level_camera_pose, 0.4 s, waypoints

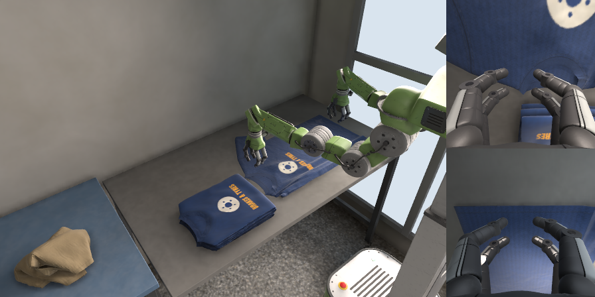R 578 1035 1601, 0 100 0, 58 0 -82, 40, tips 18 -28 147, 18 28 147, -18 27 147, -18 -28 147. L 92 1035 1256, 0 100 0, 58 0 -81, 40, tips 18 28 147, 18 -28 147, -18 -28 147, -18 28 147. Base. Camera 1106, -4 60 80, 100 6 0
R644759650500600500558500418040t500500500i500500500m500500500r500500500 L523759564500600500558500419040t500500500i500500500m500500500r500500500 B500500500

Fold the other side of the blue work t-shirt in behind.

R644764650500600500558500418040 L523764564500600500558500419040
